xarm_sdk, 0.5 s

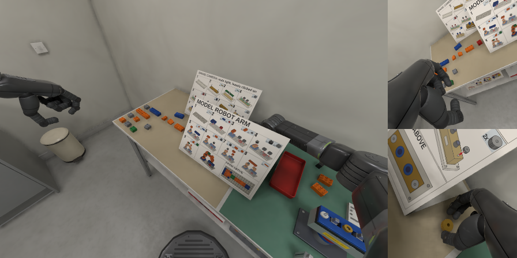R 616 -338 865, 0 0 -100, 100 -6 0, 31, tips 16 24 125, 24 71 126, 6 70 125, -10 40 66, -21 39 60. L 369 363 1214, 0 0 -100, -86 51 0, 15, tips 17 -26 107, 17 -68 108, 6 -43 74, -10 -40 66, -22 -39 59. Base. Head 0 45. Camera 74 1 1469, 71 0 -71, 0 -100 0
right.set_servo_cartesian([615.6, -337.8, 865.1, -179.9, 0.0, 86.4])
right.set_gripper_position(278)
right.move_thumb(15.5, 24.1, 124.6)
right.move_index(23.6, 71.3, 125.8)
right.move_middle(5.9, 69.7, 125.4)
right.move_ring(-9.9, 40.3, 66.0)
right.move_little(-20.8, 38.9, 59.7)
left.set_servo_cartesian([369.0, 362.6, 1213.9, -180.0, 0.0, -120.5])
left.set_gripper_position(134)
left.move_thumb(17.1, -25.5, 106.7)
left.move_index(17.0, -67.9, 108.2)
left.move_middle(6.5, -43.4, 73.7)
left.move_ring(-10.0, -40.0, 65.9)
left.move_little(-21.7, -39.4, 59.2)
base.move(0.0, 0.0, 0.0)
head.move(0.1, 44.9)

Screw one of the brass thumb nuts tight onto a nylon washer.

right.set_servo_cartesian([615.4, -338.3, 858.1, -180.0, 0.0, 86.3])
right.set_gripper_position(40)
right.move_thumb(14.9, 33.2, 124.7)
right.move_index(23.6, 60.0, 125.8)
right.move_middle(5.9, 60.0, 125.5)
right.move_ring(-9.9, 40.3, 65.4)
right.move_little(-20.5, 38.8, 59.8)
left.set_servo_cartesian([368.9, 362.6, 1214.0, -179.9, 0.1, -120.5])
left.set_gripper_position(138)
left.move_thumb(17.1, -25.1, 106.7)
left.move_index(16.8, -67.9, 108.1)
left.move_middle(6.5, -43.6, 73.3)
base.move(0.0, -0.1, 0.0)
head.move(0.0, 44.9)
